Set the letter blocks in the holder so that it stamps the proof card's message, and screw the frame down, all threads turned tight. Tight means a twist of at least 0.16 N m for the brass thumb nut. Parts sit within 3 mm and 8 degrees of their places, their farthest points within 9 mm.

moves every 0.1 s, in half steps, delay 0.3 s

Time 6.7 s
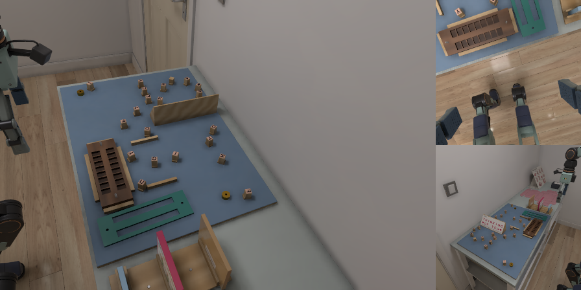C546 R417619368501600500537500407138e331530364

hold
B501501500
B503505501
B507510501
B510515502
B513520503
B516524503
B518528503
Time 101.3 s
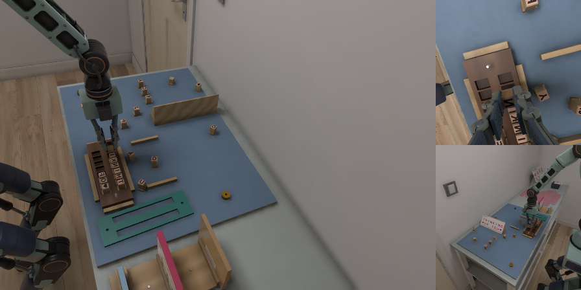C546 R443675413500600499591500541017e389538395

R499514502
R500514500
hold
hold
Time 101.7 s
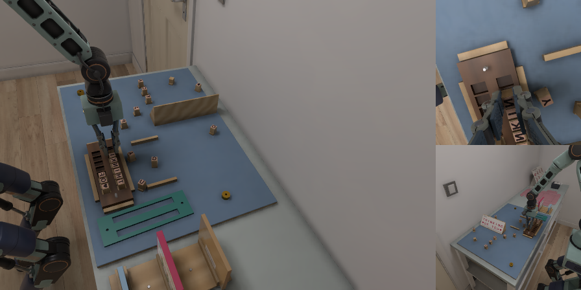C546 R443680413501600498591500540017e392540396

R500502500500500500510
R500502500500500500508
hold
hold
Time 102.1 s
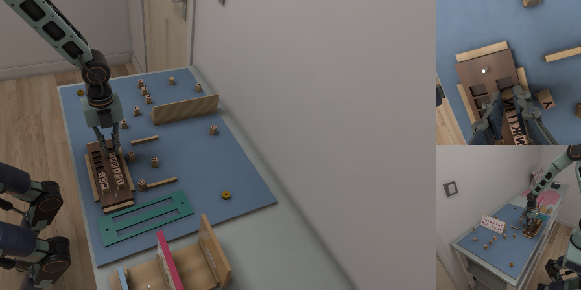C546 R443682413501600498591500540017e394540396

R500498500
R500488500
R500474500
R506462499500510500500
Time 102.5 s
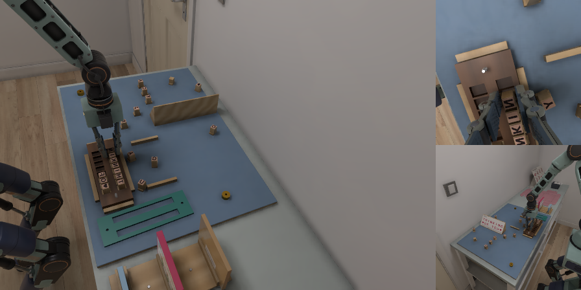C546 R443682413501600498591500540025e394541396

R516458498500524500506
R529470496500544500500
R541484496500564500500
R547496495500576500500
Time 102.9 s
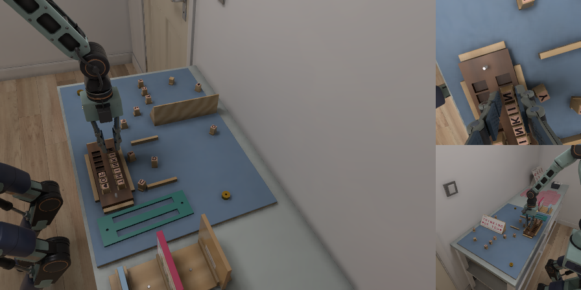C546 R443675413501600498594499535025e390538396

R549500495500582500500
R549502495501582498500
R548504494501582498500
R548506494501582498500
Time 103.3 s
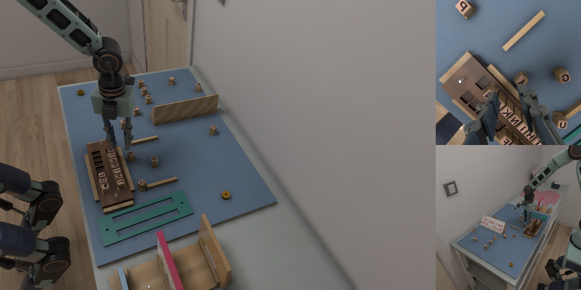C546 R452672412500600498599500487031e391539398

R547506495501582498500
R547506495499580497500
R545506494498576499500
R539508495500566500500
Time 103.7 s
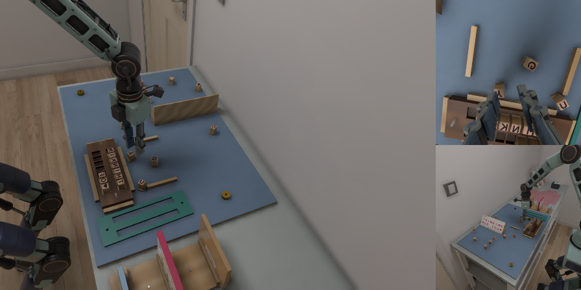C546 R463673411499600500572500430031e398544401

R534510496501554498500
R524512497499538497500
R513514499499522497500
R507510500
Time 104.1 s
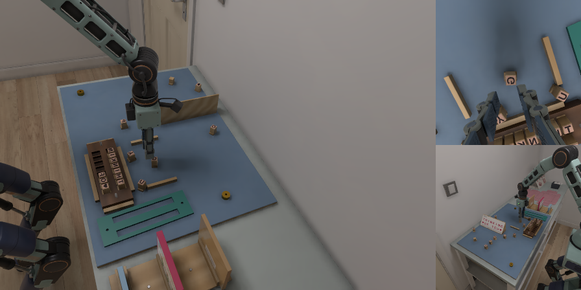C546 R472675410499600500525500403031e404549405

R503502499500502500500
R500500500
hold
hold
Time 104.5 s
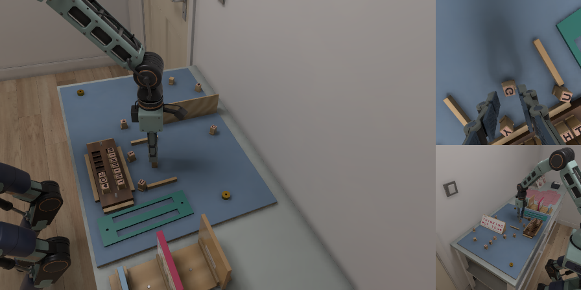C546 R475677409500600500511500401031e407551407

hold
R499520497500502500500
R498538496500504500500
R499538497
R501524498500502500480
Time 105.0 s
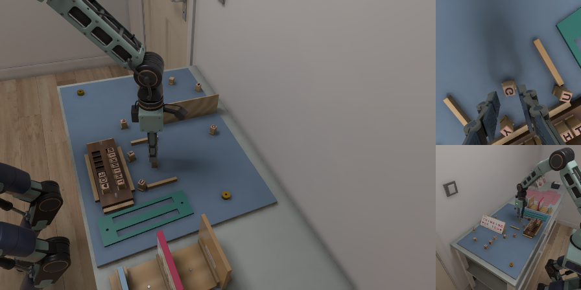C546 R475677409500600500511500401031e407551407

hold
R500502500
hold
hold
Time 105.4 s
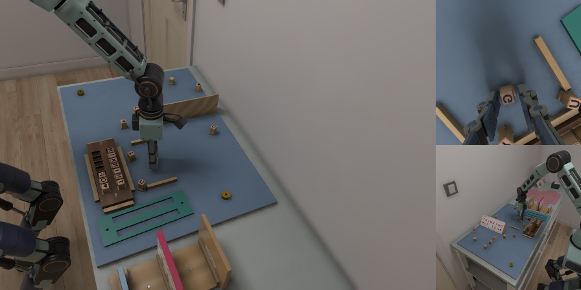C546 R475685409499600500509500400028e411555408

hold
R500498500500500500493
R500488500500500500504
R497476501500502500500
R485462504500514500500
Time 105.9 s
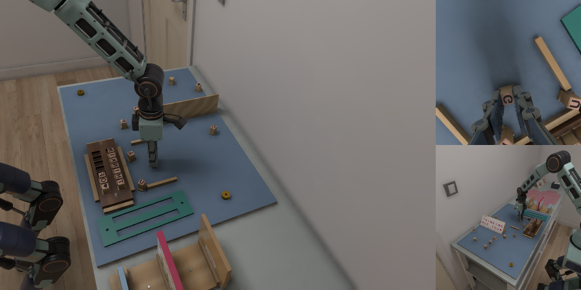C546 R475685409500600500508500400017e411555408

R470456509500528500500
R452460514500546500500
R438472516500564500500
R430480518500574500500
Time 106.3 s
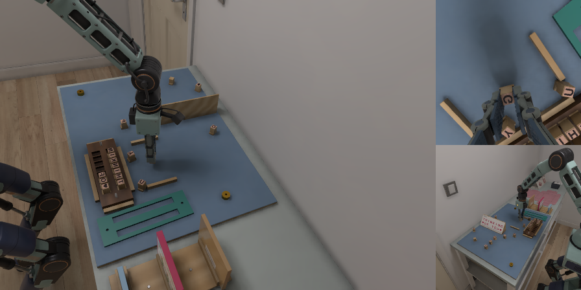C546 R473678409500600500501500400017e408552408

R427484519499576502500
R424488519499578502500
R427492519499576502500
R438496516500566500500
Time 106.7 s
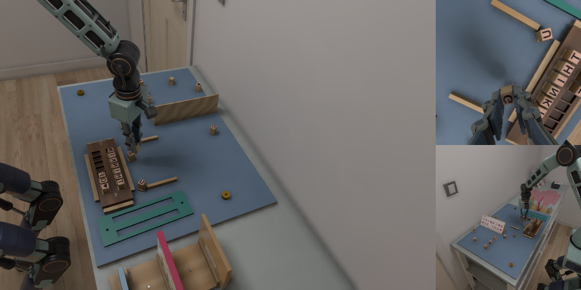C546 R459672413501600500454500411017e396544411

R451500513500550500500
R466506508499534502500
R479508505501520503500
R491508503501508503500
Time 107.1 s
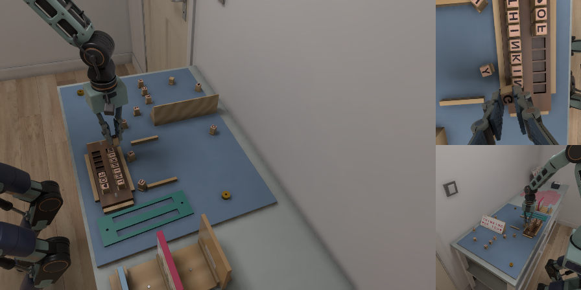C546 R444671417501600500416501446017e384538415

R497506501500502500500
R500502500
hold
hold
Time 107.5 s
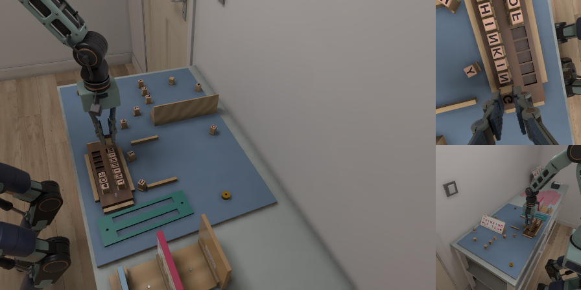C546 R440672418499600500409499458017e381537416

hold
R502514501502502501500
R502526501504502501500
R500528500
R498526499
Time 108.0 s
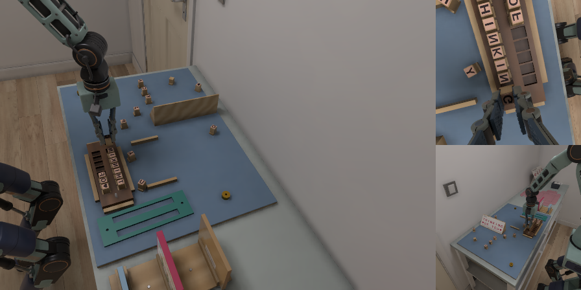C546 R440673418500600500409500458017e381537416

R500520500
R500516500
R498514499
R500512500
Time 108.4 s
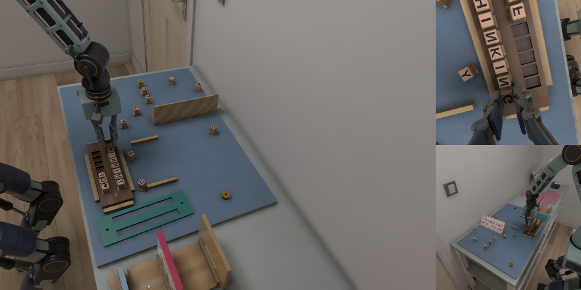C546 R440679418499600502409500459017e386540417

R500508500
hold
hold
R500502500500500500510
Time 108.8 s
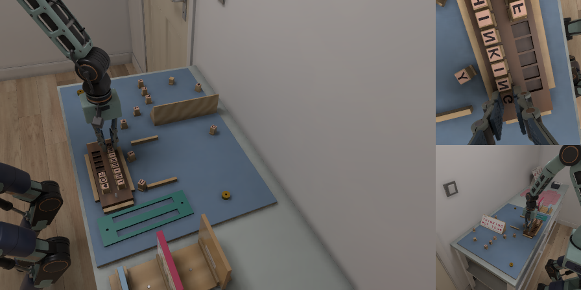C546 R440682418499600502409500459017e388541417

R500502500500500500508
hold
hold
R500492500
R500482500
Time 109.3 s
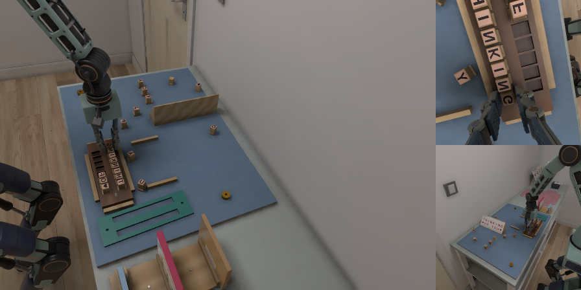C546 R440682418499600502409500459025e389541417

R502466504
R503450509500498500500
R512450529497492501506
R524464562494484498500
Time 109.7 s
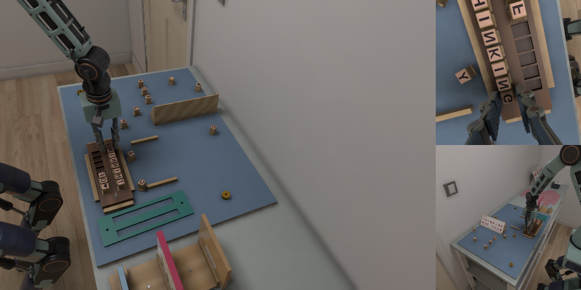C546 R440680418500600502409500459025e387540417

R533478587492480497500
R536488601493476496500
R537498602493474496500
R538502605493472496500
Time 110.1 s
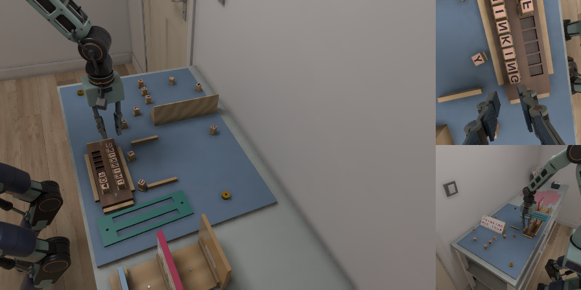C546 R443670425500600500412500453031e381538418

R539504603494472494500
R539504603496472492500
R539506603496472492500
R538506605497474493500
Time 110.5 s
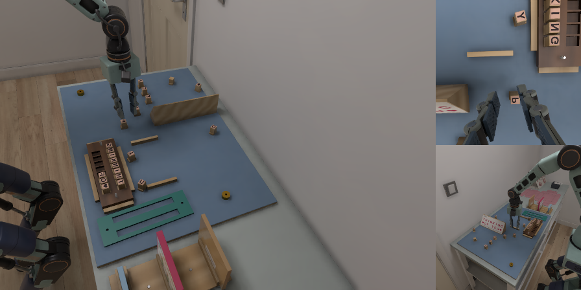C546 R451669448504600494422499437031e384544430

R539508603496474492500
R539508603496472492500
R537510602496472492500
R538510605498472492500
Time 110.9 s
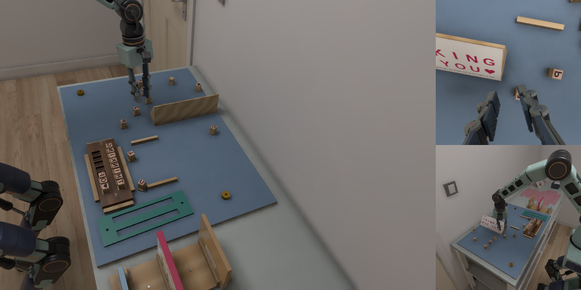C546 R459670471510599492437500422031e388553442

R538510605498472492500
R537510602498474492500
R535512591498478492500
R530510578500480493500
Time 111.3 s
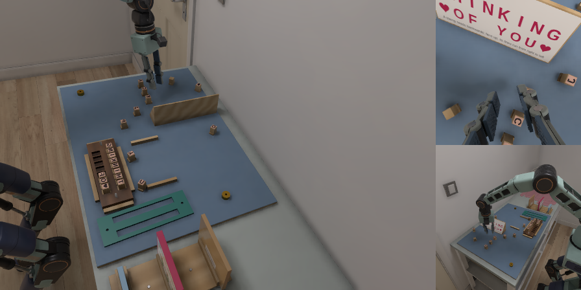C546 R467672494517598490455499411031e392566453

R521510558502486494500
R515512534502492497500
R509510518
R503506507501498498500
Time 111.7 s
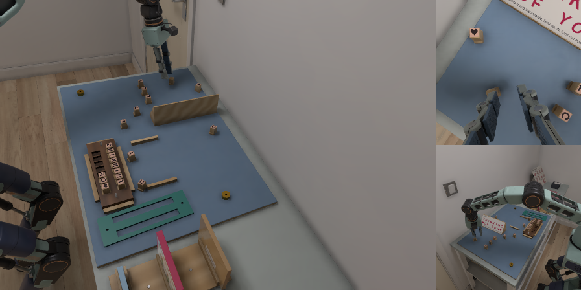C546 R474674514523597492471499404031e397583461

hold
R500498500
hold
R501510498500502500500
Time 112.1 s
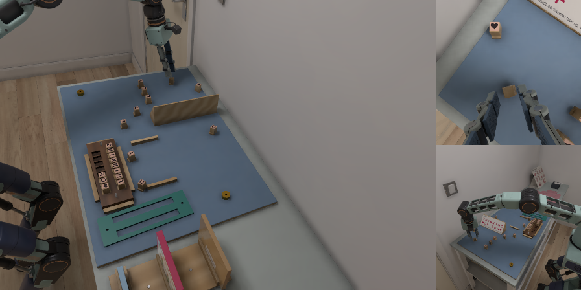C546 R476676519525597493475500403031e399589463

R501532498500504500500
R503542499
R500532500
R500516500500500500480
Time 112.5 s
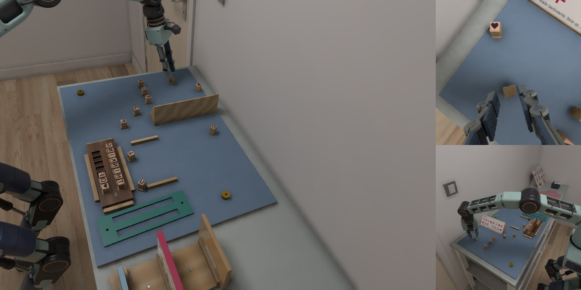C546 R476677519525597493474500403031e399589463

hold
R500502500
hold
hold
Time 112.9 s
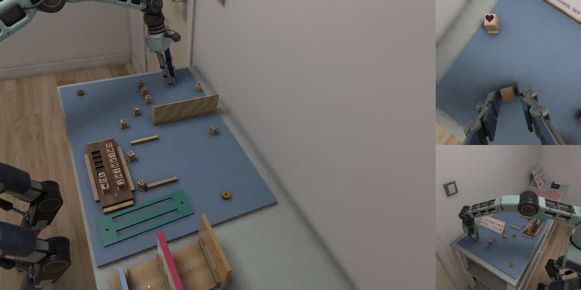C546 R477684519525597493473500404030e399592464

hold
R500492500500500500493
R499480497500502500504
R495470482500504500500
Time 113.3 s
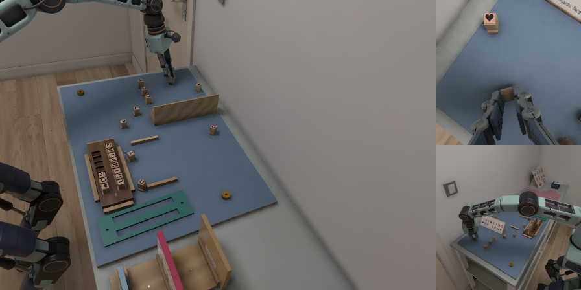C546 R477684519525597493473500404017e399592464

R489466463500506500500
R481464439500510500500
R473468414500516500500
R469470399499520502500
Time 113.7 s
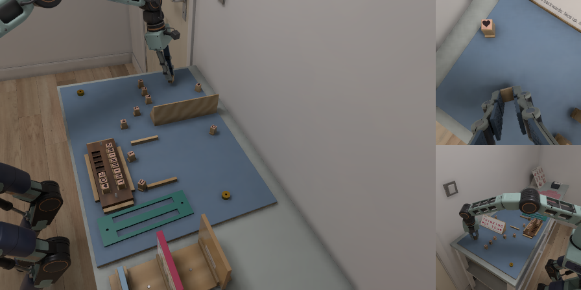C546 R476679516525597492471500404017e398589463

R466474390499522502500e460422466
R465480387499524502500
R463480386497524501500
R464480384496524502500
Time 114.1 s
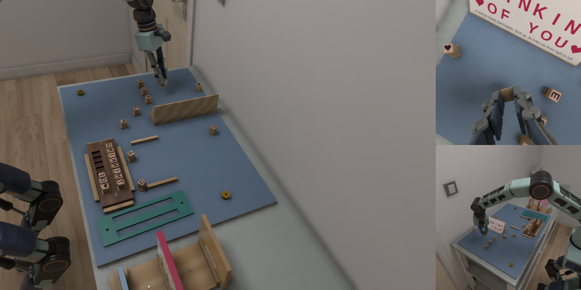C546 R470672497524597490460501408017e391569456

R465482387499524502500
R466484386499526502500
R466484386499524502500
R465486387497524501500
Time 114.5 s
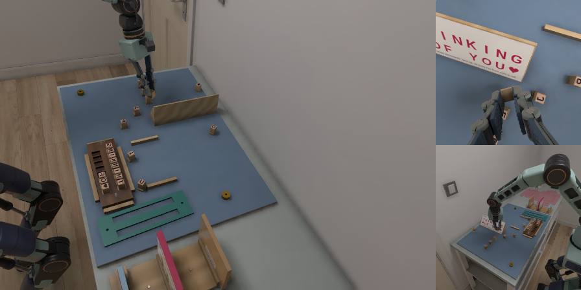C546 R462668472522597486444501417017e383554447

R463486386496524502500
R465486387499524502500
R465488387499524502500
R465492387497524501500
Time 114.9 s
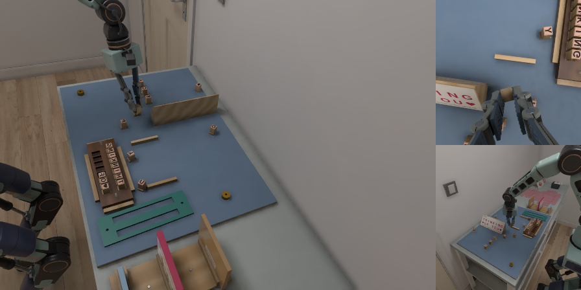C546 R455665447519597482430501429017e377544436

R465494387497524501500
R467498388499524502500
R467506388499522502500
R471520403497520501500
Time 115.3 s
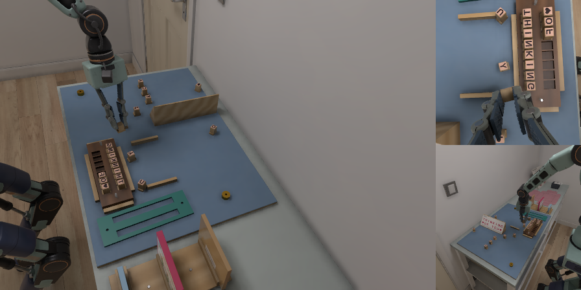C546 R447662421515597479418501443017e372537425

R478534429497514501500
R486540459497508501500
R493534481
R499522494
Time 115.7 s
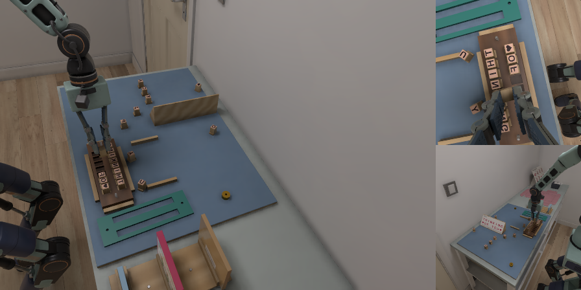C546 R440665399511597477410500456017e371534417

R500510500
hold
hold
R500502500
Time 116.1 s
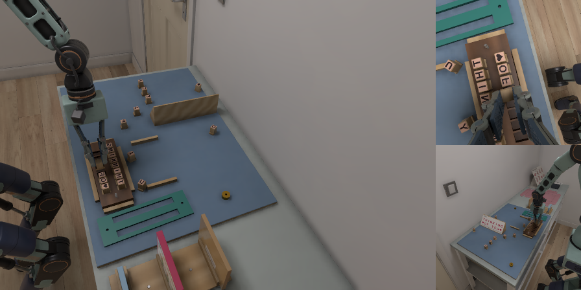C546 R439672395511596476409499458017e376536419

hold
hold
R500512500501502498500
R500526500
R500530500
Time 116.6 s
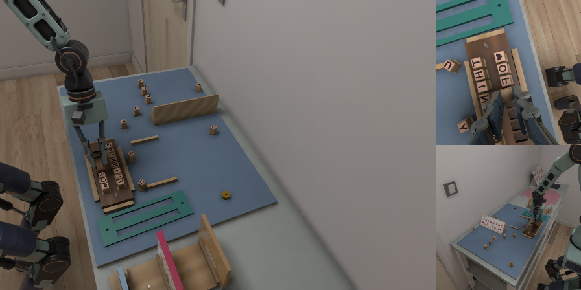C546 R439672395511596476409500458017e376537419

R500528500
R500522500
R500516500
R500512500
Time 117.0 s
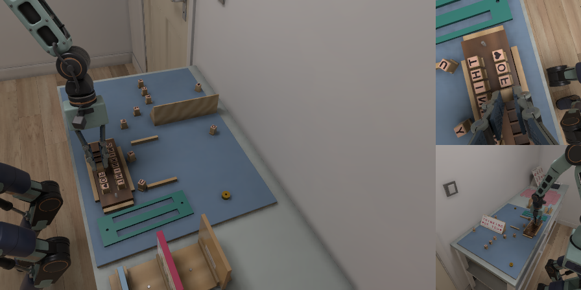C546 R439676395511596476409500459017e380539422

R500512500
R500508500
hold
hold
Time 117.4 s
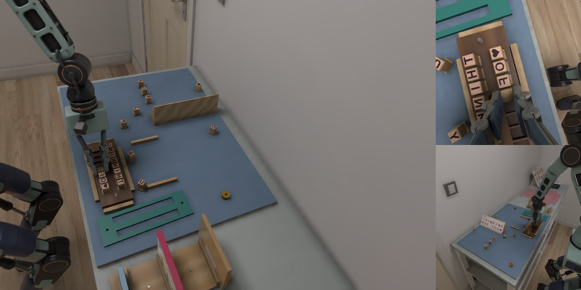C546 R439681395511597476409500459017e383540423

R500502500500500500510
R500502500500500500508
hold
hold
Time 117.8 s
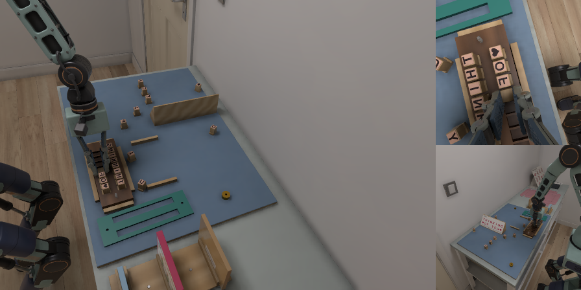C546 R439681395511597476409500459017e384541423

R500494500
R500484500
R500470500
R502454501
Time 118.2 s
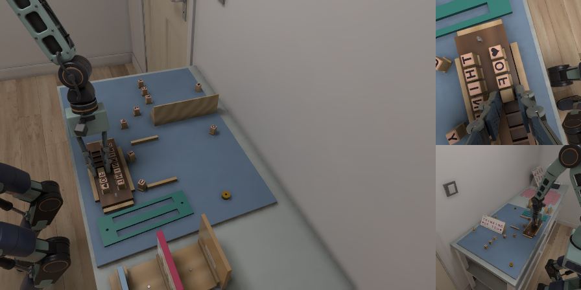C546 R439682395511597476409500459025e384541423

R513450513505496503500
R533458530512490508500
R554476546518484510500
R563502557523478513500
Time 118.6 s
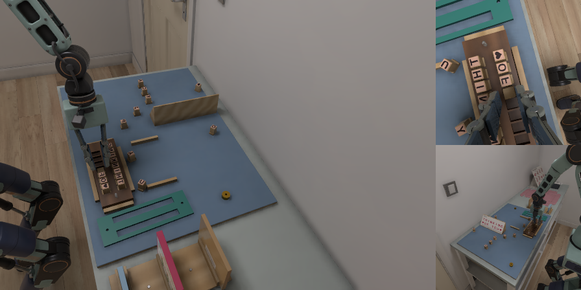C546 R439674396511597477409501459025e379538421

R561518556523478513500
R552524547518482512500
R535522533512488508500
R519522518508492503500
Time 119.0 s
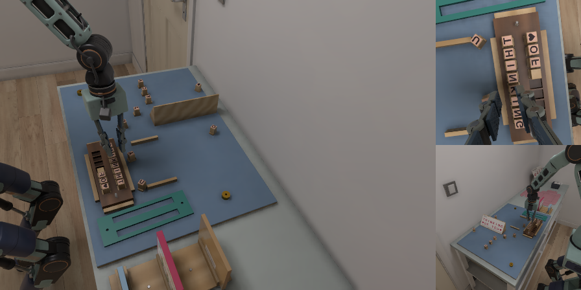C546 R451670406505600492415500447025e383538416

R509516508
hold
hold
hold
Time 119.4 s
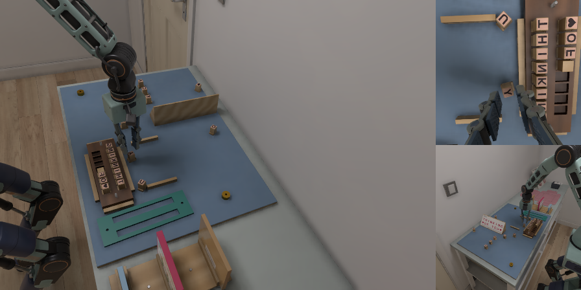C546 R458675412500600500420500440025e394544416

R498522499
R498540499500502500500
R501536498
R501524498500500500486
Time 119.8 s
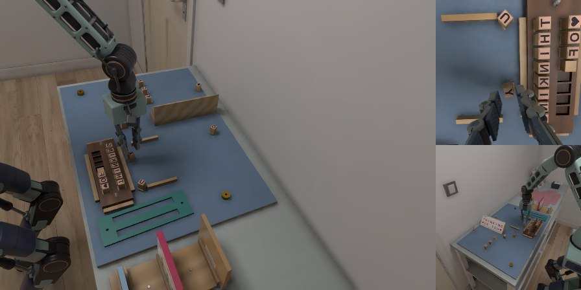C546 R458676412500600500420500440025e395544416

hold
hold
R500500500
R500498500
